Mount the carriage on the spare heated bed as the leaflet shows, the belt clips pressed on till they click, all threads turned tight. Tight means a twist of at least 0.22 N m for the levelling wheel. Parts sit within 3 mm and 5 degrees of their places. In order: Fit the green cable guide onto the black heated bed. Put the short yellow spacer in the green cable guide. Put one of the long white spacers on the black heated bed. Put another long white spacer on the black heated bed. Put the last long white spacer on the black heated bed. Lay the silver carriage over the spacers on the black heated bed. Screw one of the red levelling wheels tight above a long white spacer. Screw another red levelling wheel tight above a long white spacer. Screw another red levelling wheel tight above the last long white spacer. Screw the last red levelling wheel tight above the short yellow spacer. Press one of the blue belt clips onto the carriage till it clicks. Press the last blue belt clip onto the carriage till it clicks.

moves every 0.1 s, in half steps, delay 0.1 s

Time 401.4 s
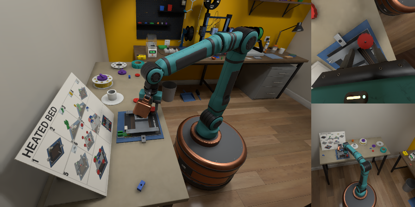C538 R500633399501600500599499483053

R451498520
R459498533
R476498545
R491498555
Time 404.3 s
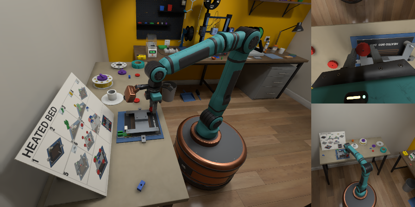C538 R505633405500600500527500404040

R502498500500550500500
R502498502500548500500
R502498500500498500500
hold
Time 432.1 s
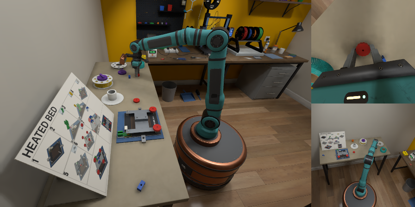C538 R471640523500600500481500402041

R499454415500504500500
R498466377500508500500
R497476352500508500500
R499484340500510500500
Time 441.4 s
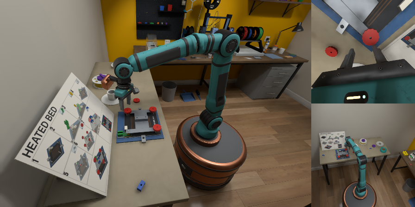C538 R466633408499600499457499410052

R554498519
R559498500
R559498484
R552498471
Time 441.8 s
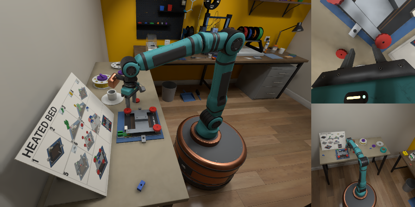C538 R475633413499600500457500410051

R540498461
R523498451
R501498444
R481498445
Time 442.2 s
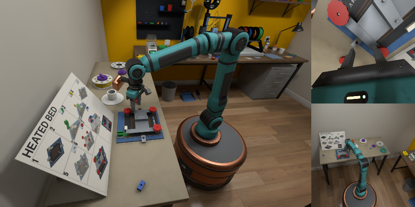C538 R481633408500600501458501409050

R463498457
R453498474
R444498495
R444498515
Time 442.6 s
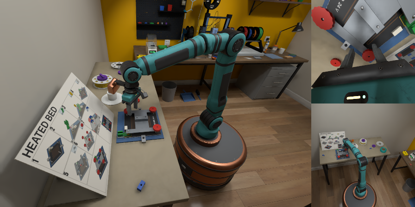C538 R477633399500600500459500409052

R449498532
R458498541
R475498549
R494498558
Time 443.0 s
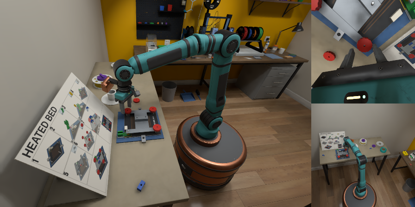C538 R467633403500600499458499409053

R518498559
R536498551
R548498531
R555498513
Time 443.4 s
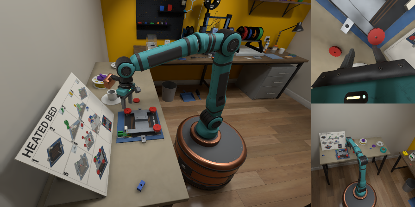C538 R469633412499600500457499410052

R559498496
R559498482
R555498467
R544498457
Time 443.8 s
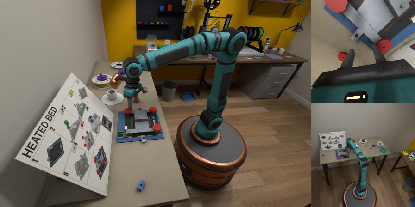C538 R478633411499600500457500409052

R523498447
R500498441
R475498446
R457498456
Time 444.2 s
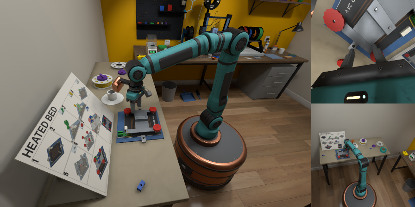C538 R481633403499600500458500409052

R444498478
R444498497
R459498509
hold
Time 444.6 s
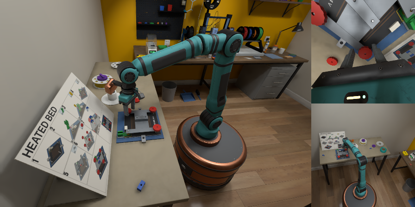C538 R473633399500600500458500409052

R494496503
R500496502500500500500
hold
hold
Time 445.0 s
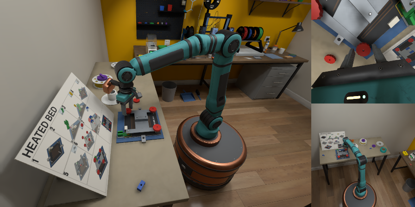C538 R470633399500600500458500409052

R502498500500534500486
R502498500500570500500
R502498500500604500500
R504496503500618500500
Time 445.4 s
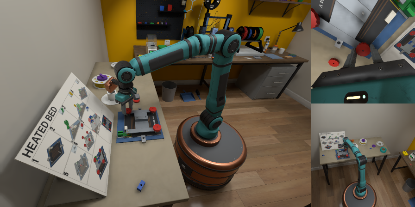C538 R470633399500600500439500421040

R504496503500626500500
R504496503500624500496
R504496503500602500500
R504496503500574500500
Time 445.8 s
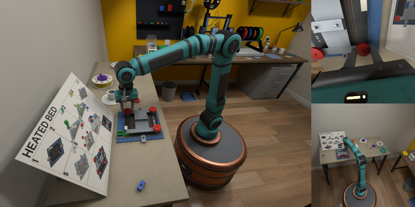C538 R470633399500600500402500479040

R504496503500554500500
R504496503500546500500
R504496503500544500500
R504496503500546500500
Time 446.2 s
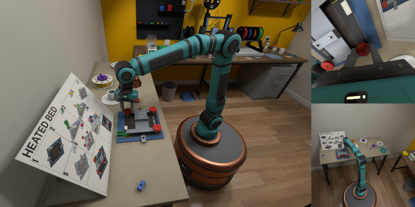C538 R470633399500600500401500512040

R504496503500568500500
R504496503500594500500
R504496503500610500500
R504496503500608500500
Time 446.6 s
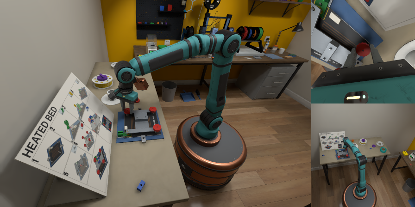C538 R470633399500600500414500551040

R504496503500576500500
R504496503500542500500
R502498502500478500500
R502498502500466500500
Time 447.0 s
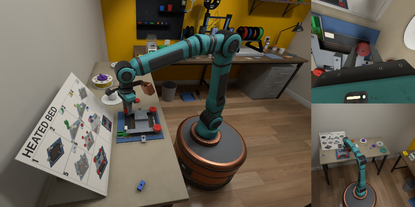C538 R470633399500600500441500580040

hold
hold
hold
R502498500500466500510
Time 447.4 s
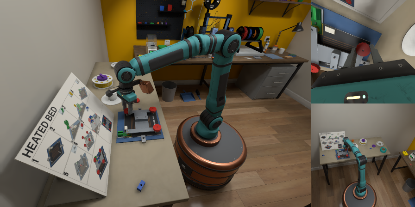C538 R470633399500600500430500571040

R502498500500436500507
R502496502500406500500
R502496502500394500500
R502496502500392500500
